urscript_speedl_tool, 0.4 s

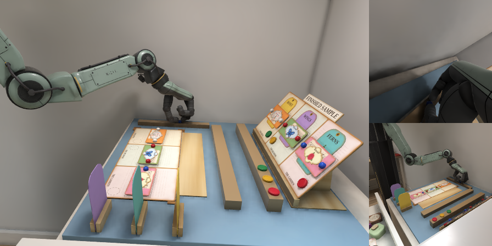R -2 347 869, 11 98 -18, 92 -3 40, 0, tips 22 42 128, 24 70 131, 8 52 89, -13 48 80. Camera 378, 1 37 93, 100 -4 0

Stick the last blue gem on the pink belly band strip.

speedl(in_tool([-0.003, 0.001, -0.005, 0.00, 0.00, 0.00]), a=5)
rq_move(255)
set_thumb([0.003, 0.000, -0.002])
set_index([0.003, 0.000, -0.003])
set_middle([-0.001, 0.000, -0.009])
set_ring([0.000, 0.000, -0.011])
